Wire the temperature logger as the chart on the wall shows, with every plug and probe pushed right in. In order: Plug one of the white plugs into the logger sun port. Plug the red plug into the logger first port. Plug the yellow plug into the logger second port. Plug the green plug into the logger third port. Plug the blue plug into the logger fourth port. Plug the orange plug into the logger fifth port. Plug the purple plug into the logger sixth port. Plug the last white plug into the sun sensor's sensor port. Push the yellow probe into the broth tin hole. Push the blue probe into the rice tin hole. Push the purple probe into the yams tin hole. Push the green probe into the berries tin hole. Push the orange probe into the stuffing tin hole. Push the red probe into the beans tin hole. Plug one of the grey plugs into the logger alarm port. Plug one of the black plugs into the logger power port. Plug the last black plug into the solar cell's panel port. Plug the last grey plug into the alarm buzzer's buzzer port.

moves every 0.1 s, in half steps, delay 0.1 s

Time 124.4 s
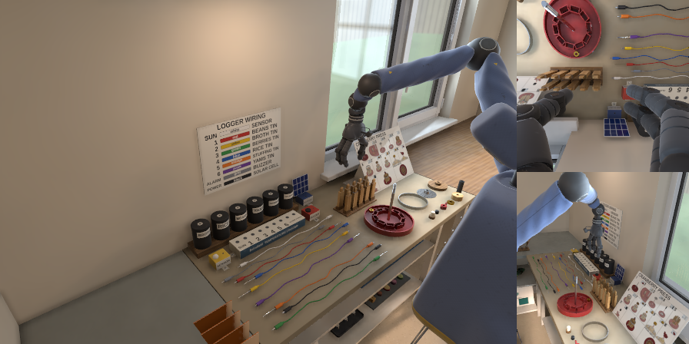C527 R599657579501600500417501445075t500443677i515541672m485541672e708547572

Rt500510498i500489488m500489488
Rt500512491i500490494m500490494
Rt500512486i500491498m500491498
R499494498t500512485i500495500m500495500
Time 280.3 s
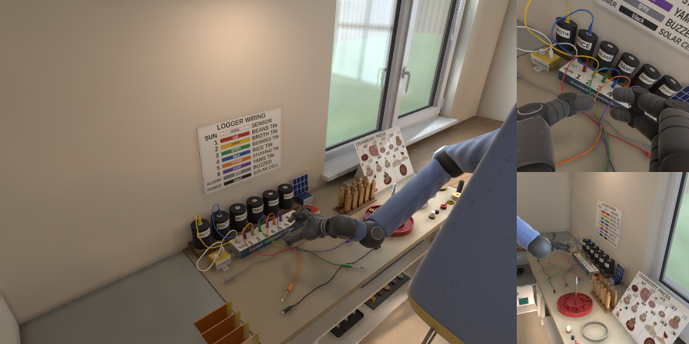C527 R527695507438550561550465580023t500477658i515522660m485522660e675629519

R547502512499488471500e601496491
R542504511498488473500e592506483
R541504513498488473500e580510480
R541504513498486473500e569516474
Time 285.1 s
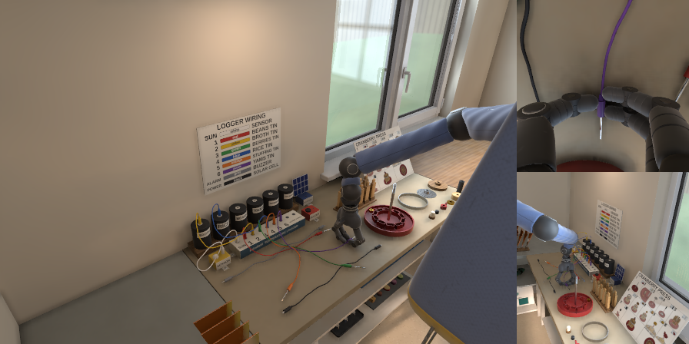C527 R591733530506600505440500580006t500482659i515507660m485513660e683601532

R498496496t500505498i500499499m500497499
hold
Ri500498499
hold
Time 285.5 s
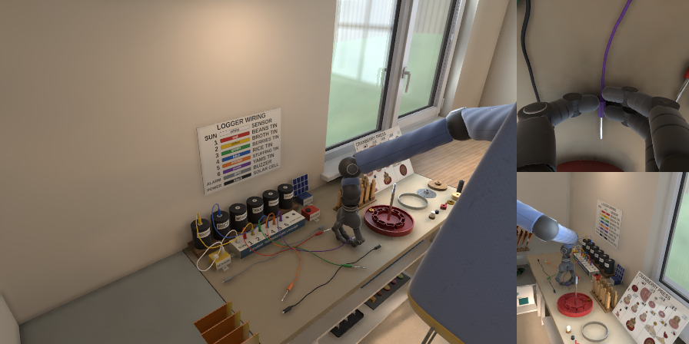C527 R591733529507600505440500580004t500484658i515508660m485513660e683601532

hold
hold
Rm500497499
hold
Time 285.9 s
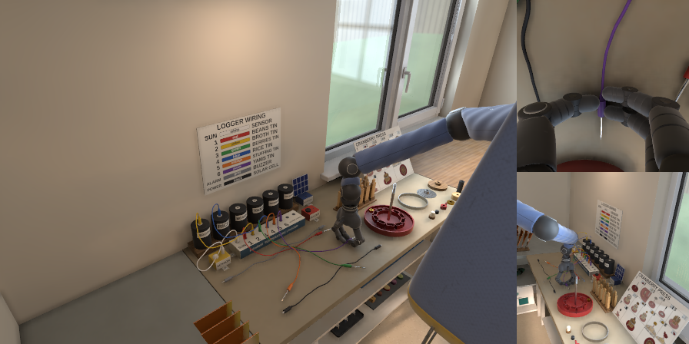C527 R591733529507600505440500580004t500484658i515508660m485513660e683601532

hold
R498496496
R495486497
R495474497
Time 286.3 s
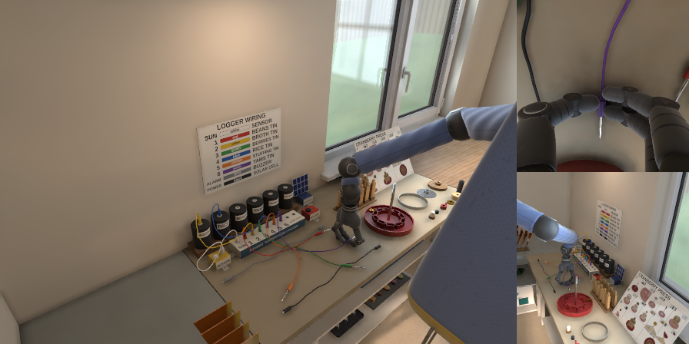C527 R590732529507600505440500580003t500484658i515508660m485512660e683601533

R493454496
R490438494t500504498i500496498m500497498e501468510
R485418493508502507500t500505498e515460509
R484404492512506514500m500496498e538458507
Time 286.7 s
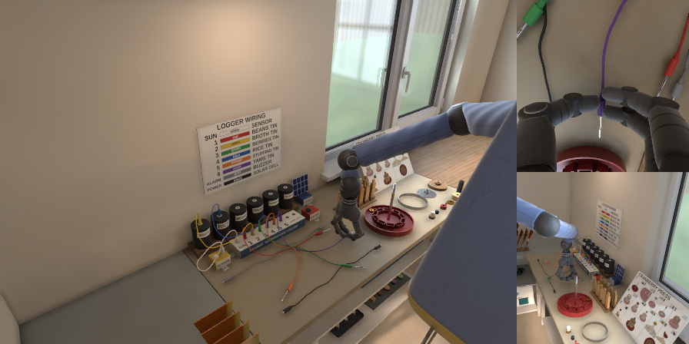C527 R588719529504600507440497580003t500484658i515508660m485512660e684594534

R485398491516506519500t500506498i500495498e554458504
R485398491519500523500t500506497i500495497m500495498e558460500
R485398491521496524500t500507497i500494497
R479398492521494524500
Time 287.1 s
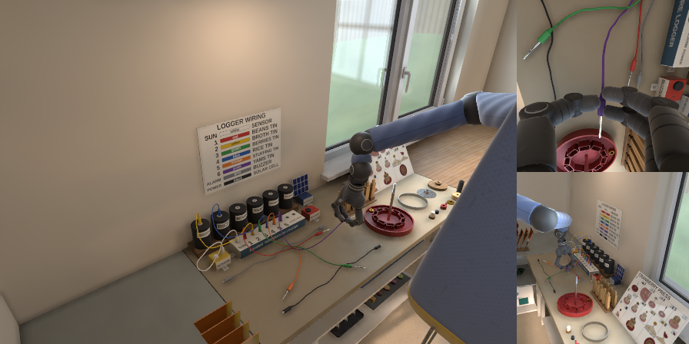C527 R584698528488597521444476579003t500485659i515508661m485512660e696585535

R466406498522496522500t500508496i500493496m500493497
R449416507521498524500e523482497
R430436516518504527500t500509495i500492496m500492496e510492499
R418454523516512531500
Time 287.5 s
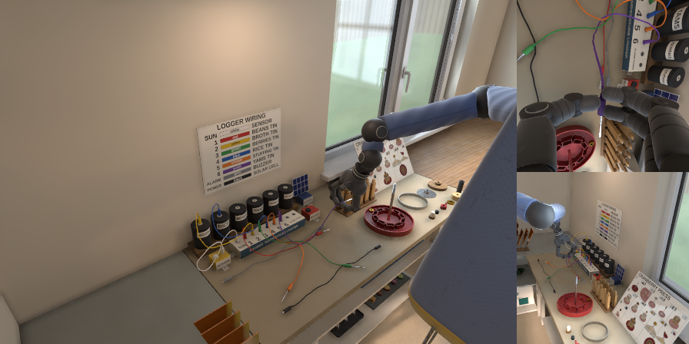C527 R574680530471589535449455573002t500485659i515508661m485512661e700581535

R411470528513520536500t500510494i500491495m500491495
R409480531509526540500
R407484530503532546500e504552486
R407484530500536551500t500512493i500490494m500490495e505556484
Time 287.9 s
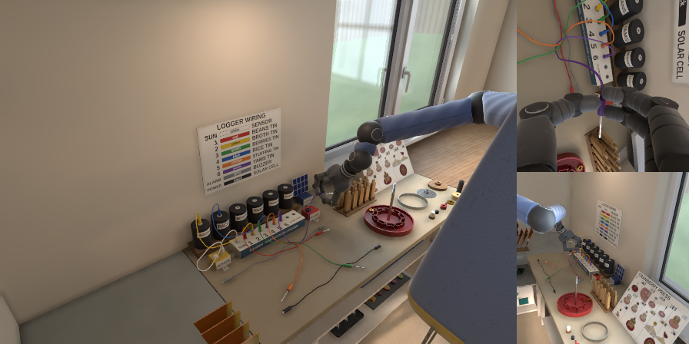C527 R553675537455576547479440578002t500485659i515508661m485512661e696589534

R409482531494540557500e507562481
R409484531489542561500e503568479
R411484531489536561500t500513492i500489493m500489494e495562481
R414486530490530559500e484554484
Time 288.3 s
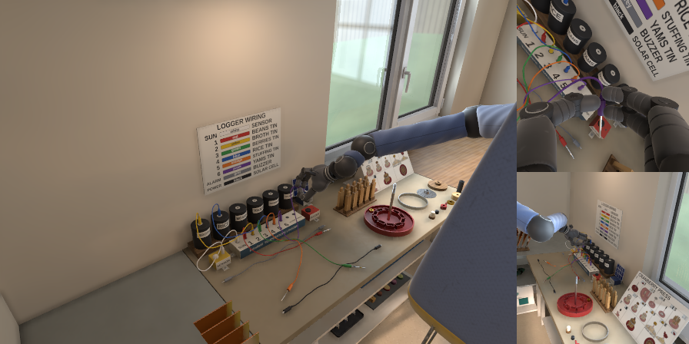C527 R533671545443560557527448581002t500485659i515508661m485512661e693602531

R413486532493524559500e466550487
R409484531497520556500t500514491i500488492m500488493e446548489
R410486532499516553500e432548489
R408486536502512550500t500515491i500487492m500487493e424548487
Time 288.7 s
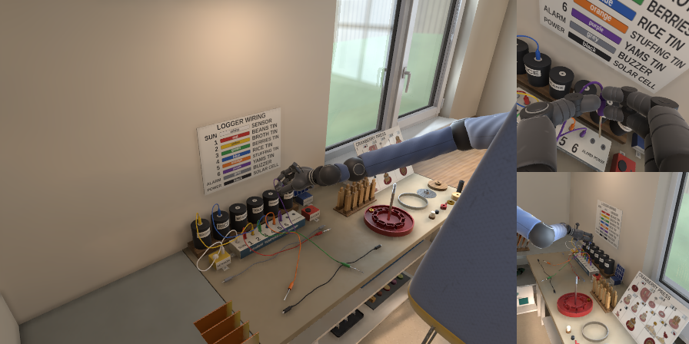C527 R513668552434539564556470577002t500485659i515508661m485512661e681612528

R411488540504508547500e418552481
R413490543505506545500t500516490i500486491m500486492e415554475
R425494544504504544500e423552473
R441500539502504539500t500517489i500485491m500485491e433550471
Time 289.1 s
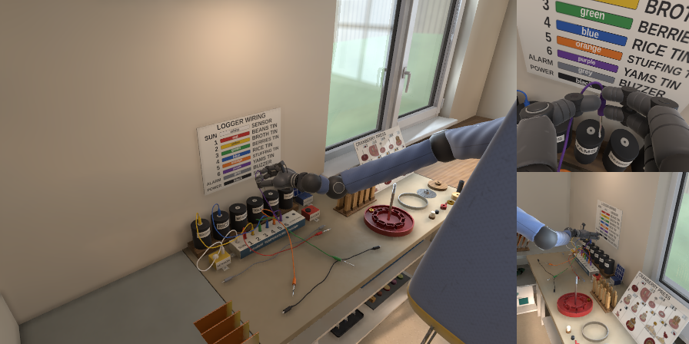C527 R494665562428516567566490574002t500485659i515508661m485512661e665622524

R457500533502502527500e447534480
R469500524e462514489
R483500513t500518488i500484490m500484491
hold
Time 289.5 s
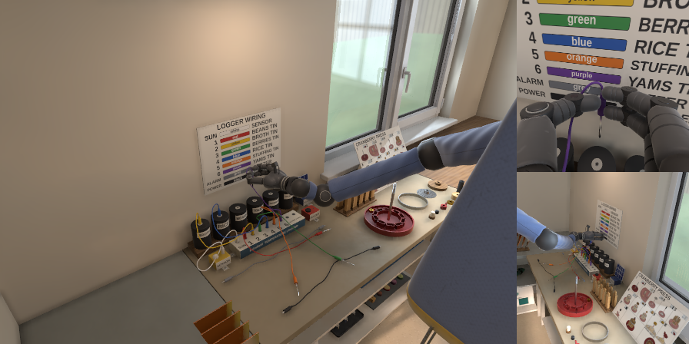C527 R487665568427507568568497574002t500485659i515508661m485512661e657625522

Rt500519487i500483489m500483490
hold
hold
hold
